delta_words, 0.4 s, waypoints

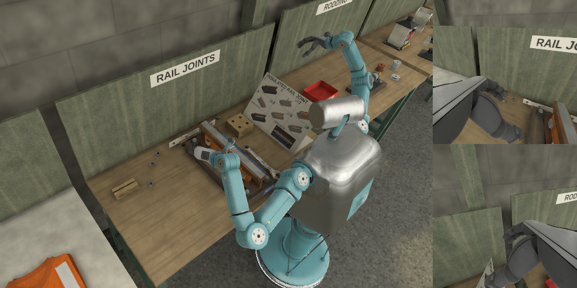R 521 848 1477, -71 71 -3, -5 0 100, 83, tips 15 -2 124, 24 96 125, 6 96 125. L 33 1026 892, 9 71 70, 99 0 -13, 72, tips 16 -3 124, 23 -90 126, 6 -90 126. Base. Camera 1329, 6 74 67, 100 -8 0

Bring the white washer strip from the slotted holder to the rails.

R left 1 near 1 tipaway 0t500500500m500500500 L left 1 near 1 tipaway 0t500500500i500500500m500499500 B495604549
